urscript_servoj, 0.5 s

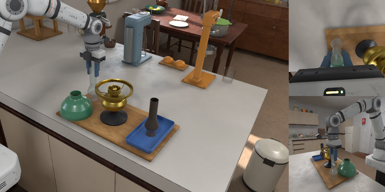R joints 6 29 89 0 62 -6, 625 -59 158, -1 0 -100, 0 -100 0, 33. Torso joints 521. Base. Camera -213 -781 734, 75 39 -53, 51 -86 8
servoj([0.1040, 0.5029, 1.5608, -0.0005, 1.0863, -0.1074])
rq_move(180)
set_torso([0.521])
set_base([0.000, 0.000, 0.0000])

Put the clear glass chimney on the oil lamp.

servoj([0.1055, 0.4395, 1.4219, -0.0002, 1.2883, -0.1091])
rq_move(197)
